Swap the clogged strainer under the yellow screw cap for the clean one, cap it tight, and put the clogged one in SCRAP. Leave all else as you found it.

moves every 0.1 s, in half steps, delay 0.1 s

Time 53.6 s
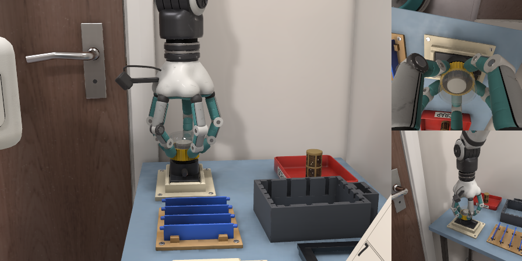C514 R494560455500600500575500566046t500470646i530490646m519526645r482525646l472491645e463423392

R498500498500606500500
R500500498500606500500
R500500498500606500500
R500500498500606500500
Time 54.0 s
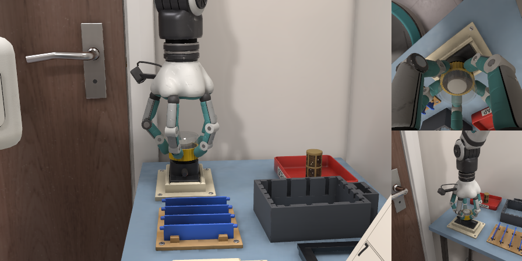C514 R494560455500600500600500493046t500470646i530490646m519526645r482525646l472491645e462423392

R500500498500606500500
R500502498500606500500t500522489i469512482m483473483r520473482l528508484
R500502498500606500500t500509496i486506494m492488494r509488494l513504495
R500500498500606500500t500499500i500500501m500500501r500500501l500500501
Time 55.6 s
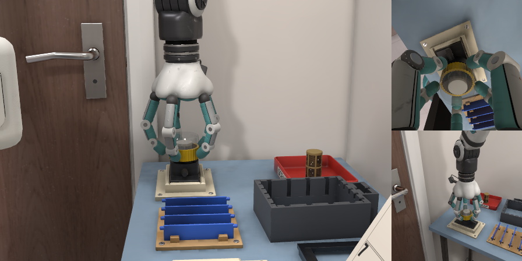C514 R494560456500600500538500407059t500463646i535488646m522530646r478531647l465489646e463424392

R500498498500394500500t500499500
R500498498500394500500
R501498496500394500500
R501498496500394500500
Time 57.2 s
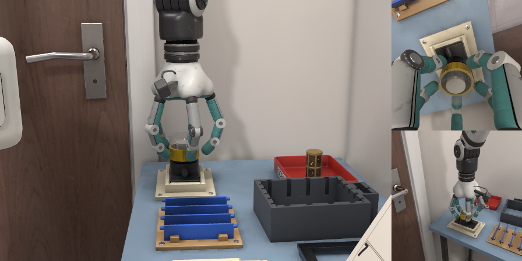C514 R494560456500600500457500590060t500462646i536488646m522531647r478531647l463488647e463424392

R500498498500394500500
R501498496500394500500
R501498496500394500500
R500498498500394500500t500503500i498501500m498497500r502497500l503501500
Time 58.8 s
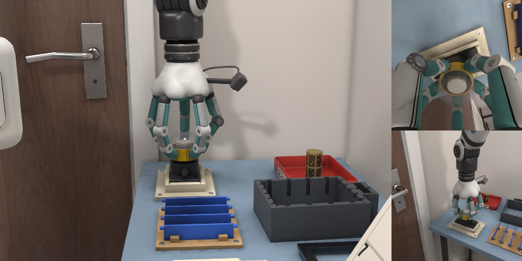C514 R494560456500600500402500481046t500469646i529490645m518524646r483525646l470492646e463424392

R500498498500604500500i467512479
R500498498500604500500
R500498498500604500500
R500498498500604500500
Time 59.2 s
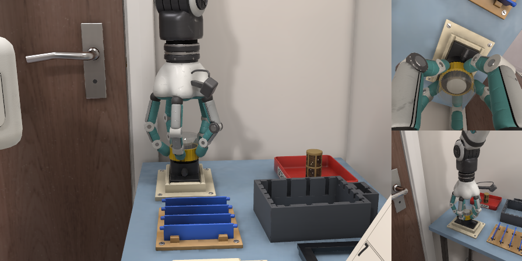C514 R494560456500600500417500556046t500469646i529491645m518524646r483525646l470491646e463424392

R500498498500604500500
R500498498500604500500
R501498496500604500500
R501498496500604500500r520469478l536508478
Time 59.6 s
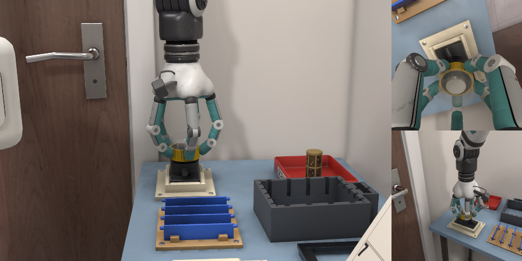C514 R494560456500600500480500598046t500469646i529491645m518524646r483525646l470491646e463424392

R500496498502604500500
R500496498502604500500
R501498496500604500500
R501498496500604500500
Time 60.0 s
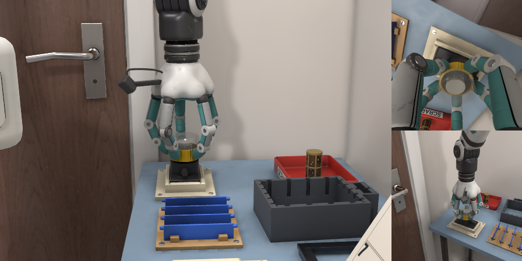C514 R494560456500600500555500583046t500469646i529491645m517524646r482525646l470491646e463424392

R498498498500602500500
R498498498502602500500
R500498498502604500500
R501496496500604500500
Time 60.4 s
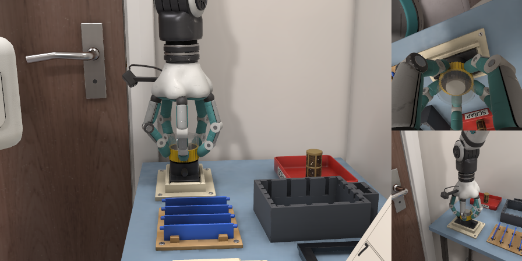C514 R494560456500600500598500521046t500469646i529491645m517525646r482525646l470490646e463424392

R501498496500604500500
R498498498500604500500
R498498498502604500500
R500498498502604500500t500518491i477508488m485479487r514479487l525506487
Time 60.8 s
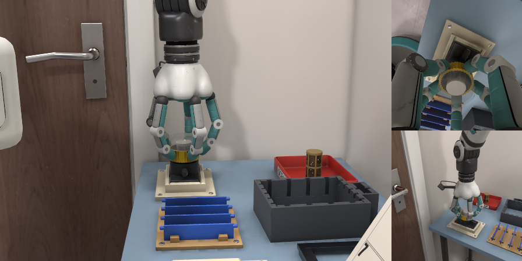C514 R494560455500600500584499446046t500469646i529491645m517525646r482525646l470490646e463424392

R500498498500604500500t500504498i494502498m496495498r504495498l507502498
R500498498500604500500t500499500i500500501m500500501r500500501l500500501
R498498498500604500500i501500500m500501500r500501500l499500500
R498498498502598500500t500499500
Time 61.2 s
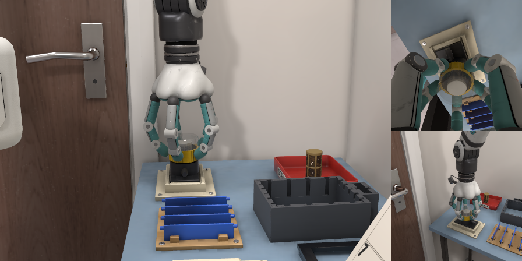C514 R494561456500600500521500402049t500467646i531491646m518526647r482526647l469490647e463424392

R500498498502560500500i500500499m500500499r499500499l500499499
R500498498500522500500t500497499i502499499m501502499r497502499l497498499
Rt500496499i503499499m502503499r497502499l496498499
R500498498500492500500t500497500
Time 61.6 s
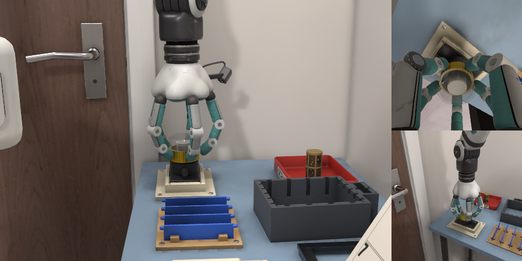C514 R494561456500600500475500403052t500465646i532490646m520527647r481527646l467490646e463424392

R501498496500454500500t500499500i502500500m501502500r499502500
R501498496500416500500t500500501i501500501m501502501r499502501l499500501
R500498498500398500500i501499501
R500498498500394500500i501499501
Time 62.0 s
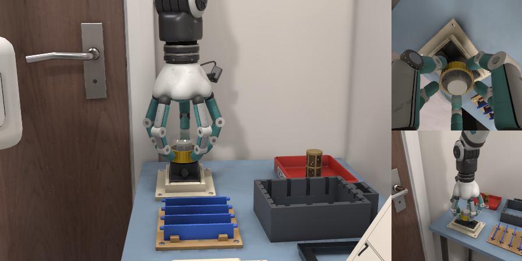C514 R494561455500600500507500400058t500463646i535489645m521530646r478530646l464488646e463424392

R500498498500394500500m501501500
R500498498502394500500
R500498498502394500500
R501498496500394500500
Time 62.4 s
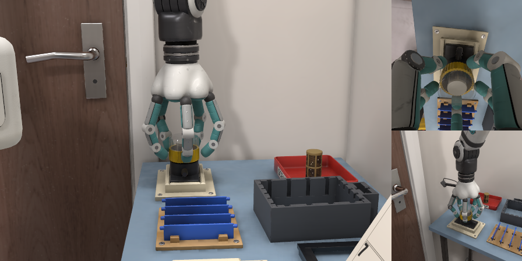C514 R494561456500600500576500435060t500463647i536488646m522531647r478531647l464488647e463424392

R501498496498394500500
R500498498500394500500
R500498498500396502500
R501498496500396500500
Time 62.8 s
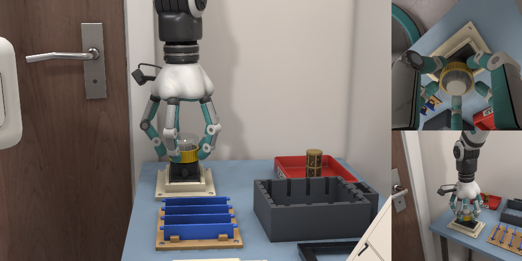C514 R494561456500600500600500510060t500463647i536488646m522531647r478531647l464488647e463424392

R500498498500394500500
R500496498500394500500
R500498498500394500500
R501498496500394500500
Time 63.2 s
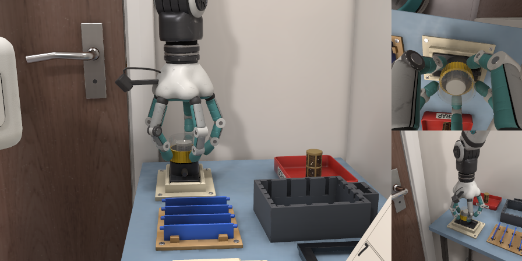C514 R494560456500600500563500578060t500463647i536488646m522531647r478531647l464488647e463424392

R500498498500394500500
R500498498500394500500
R500498498500394500500
R498498498500394500500
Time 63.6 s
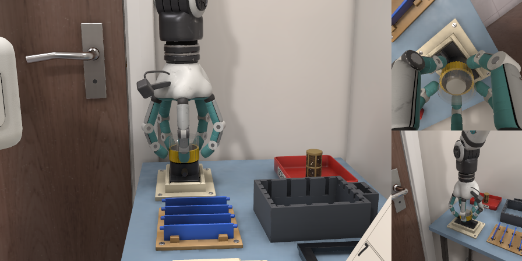C514 R494561456500600500488500599060t500463647i536488646m522531647r478531647l464488647e463424392

R500498498500396500500
R501498496500396500500
R501498496500394500500
R500498498500394500500
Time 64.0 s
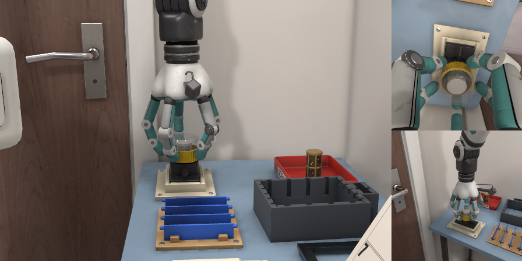C514 R494561456500600500421500561060t500463647i536488646m522531647r478531647l464488647e463424392

R500498498500394500500
R500498498500394500500
R500498498500394500500t500501500m499499500l501500500
R500498498502394500500t500504500i496501500m497496500r502497500l504501500
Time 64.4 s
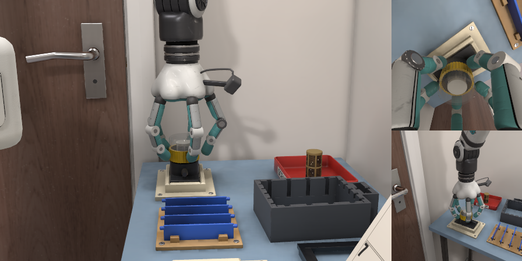C514 R494561456500600500401500485060t500463647i536488646m522531647r478531647l464488647e463424392

R499498496502396500500t500505500m497495500r503496500l505501500
R501498496500422500500t500505500i496501500m497495500l505501500
R500498498500464500500t500505500i496502500m497495500r503496500l505502500
Rt500500499i496502500m497495500r503496500l501501500
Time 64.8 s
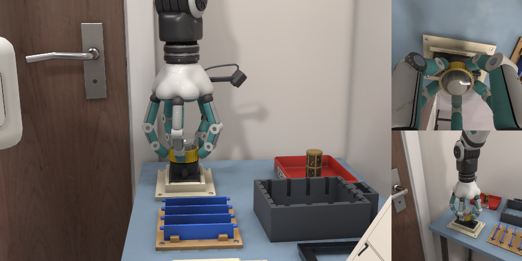C514 R494561456500600500435500424051t500467647i532489646m520527647r480528647l468489647e463424392

Rt500499500i499501500m500499500r500500499
Rt500512495i486504493m490486492r509487493l516506493
R500498498500528500500t500523490i473509485m482476484r517476485l529510484
R500498498500570500500t500529484i465512477m477469475r522469477l537513476
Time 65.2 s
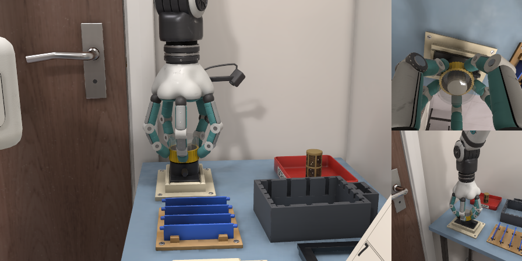C514 R494561456500600500436500423048t500468646i530490646m519525647r481526646l470490647e463424392

R501498496500596500500t500528485i466511479m477470476r521470478l536512477
R499496496500604500500
R498496498500606500500m477470477
R498498498500606500500
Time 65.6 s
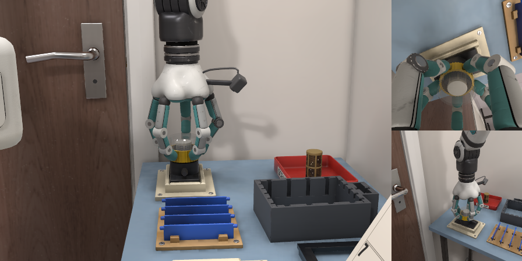C514 R494561455500600500401500484046t500470646i529490645m518525646r482526646l470490646e463424392

R500498498500606500500
R500498498500606500500
R500498498502606500500
R498498498502604500500
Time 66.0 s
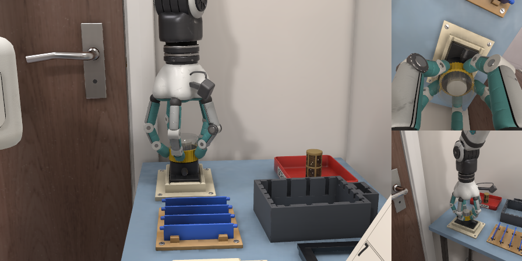C514 R494561456500600500419500559046t500470646i529490645m518525646r482526646l470490646e463424392

R498498498500604500500
R500498498500606502500
R500498498500606502500
R500498498500606500500t500526486i467511480r520469478l536511477
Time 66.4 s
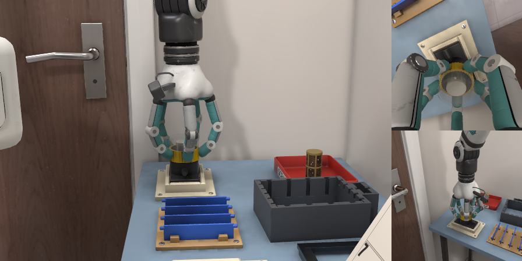C514 R494561456500600500486500599046t500470646i529490645m518525646r482526646l470490646e463424392

R498498498500606500500
R498496498502604500500
R500498498502604500500
R500498498500606500500
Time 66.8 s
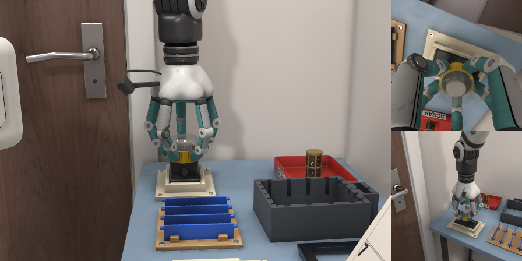C514 R494561456500600500560500580046t500470646i529491645m518525646r482526646l470490646e463424392

R500498498500606500500
R500498498502606500500
R501496496502606500500
R501496496500604500500
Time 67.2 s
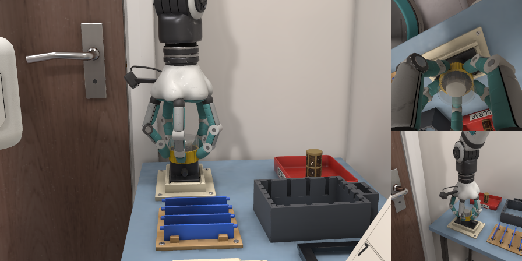C514 R494561456500600500599500513046t500470646i529491645m518525646r482526646l470490646e463424393

R500498498500598500500
R500498498500590500500
R500498498502572500500
R500498498502554500500i467512480m476471477r518468479
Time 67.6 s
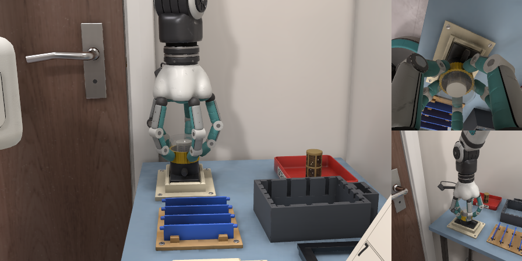C514 R494561456500600499584500446046t500470646i529490645m519524646r483526646l470491646e463424393

R498496498500534500500
hold
Ri467515479m472473477r515467479l536508478
hold
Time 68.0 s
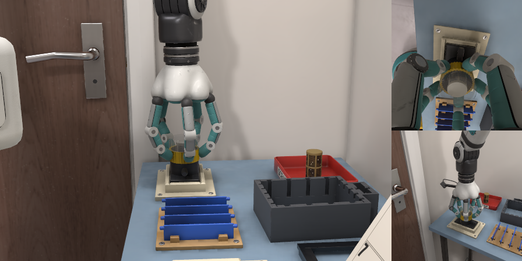C514 R494561456500600500572499431046t500470646i529488646m521523646r485527645l471492646e463424393

Rt500525487i468514480m474473477r516468479l534507479
R500496498502496500500t500513495i484508493m486486492r508483493l518503492
R500496498502486500500t500499500i499500500m500499500r501500500l500501500
R500498498500486500500i500499500m501500500r500501500l500501500
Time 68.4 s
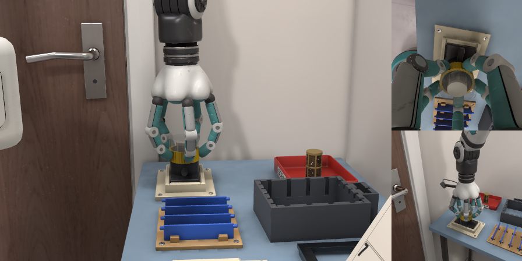C514 R494561456500600500575500434047t500469646i529489646m521524647r484527646l471491646e463424392

R500498498i500499500l499501500
R500498498500498500500t500500499m500499499r500500499
Rt500499499i500499499m501500499r500500499l499500499
R500490498t500495499i504498499m503504499r497503499l495499499
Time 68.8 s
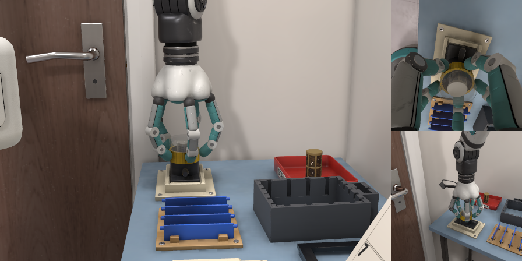C514 R494561456501600500578500438051t500467646i531488647m522526647r483529646l468491647e463424393

R500476498t500490500i510497499m505508499r493507500l490496499
R501456496t500488501i513497500m505511500r490510500l488495500
R501438496t500488501i513498501m505511501r491509501l488495501
R501430496t500491501i509498501m504508501r494506501
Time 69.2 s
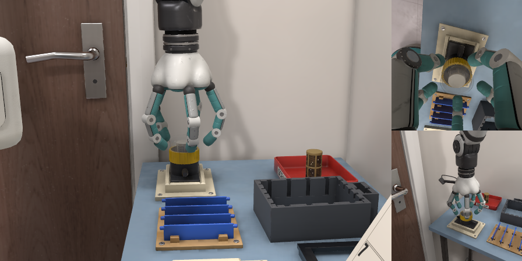C514 R494555456501600500578500438071t500457646i541486646m526534646r475536646l459487646e462421391

R500428498
R500438498l498499500
R500454498i501500500r499501500
R500474498m500501500
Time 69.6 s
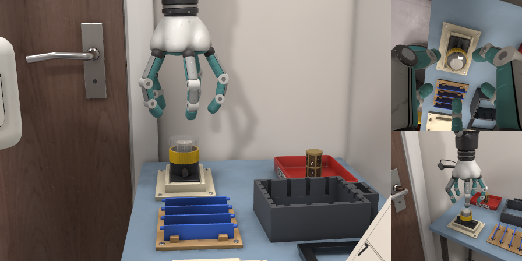C514 R494541456501600500578500438084t500450647i547484647m530540647r471540647l453485647e459414384

R500488498
hold
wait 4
R501500496
hold
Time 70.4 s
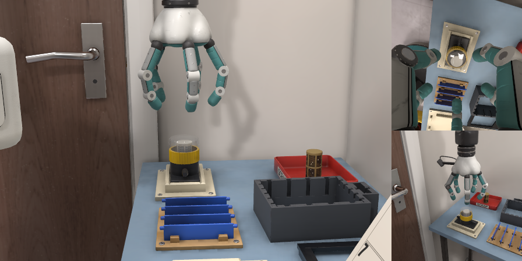C514 R494539456500600500578500438085t500450647i548484647m529540647r471541647l452485647e458413383

hold
hold
hold
hold
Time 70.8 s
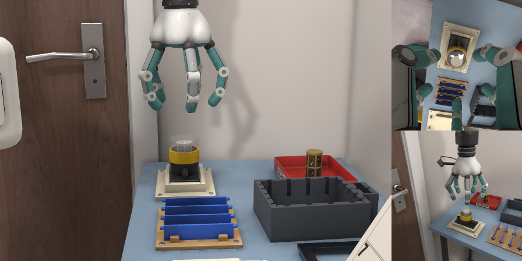C514 R494539456500600500578500438085t500450647i548484647m529540647r471541647l452485647e458413383

hold
hold
hold
hold
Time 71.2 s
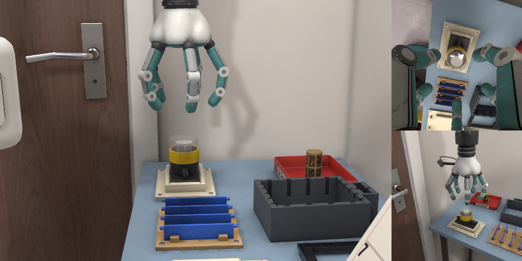C514 R494539456500600500578500438085t500450647i548484647m529540647r471541647l452485647e458413383

done
